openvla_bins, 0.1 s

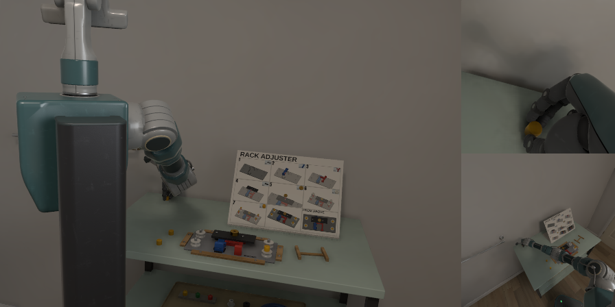R -280 189 1707, -28 90 34, 42 -21 88, 14, tips 15 32 124, 23 60 126, 6 61 126, -10 40 66, -21 39 60. Base. Camera 1478, 7 -97 -23

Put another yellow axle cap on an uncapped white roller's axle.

132 117 124 128 130 128 0 128 128 128 128 128 128 128 128 128 128 127 127 129 127 127 128 128 128
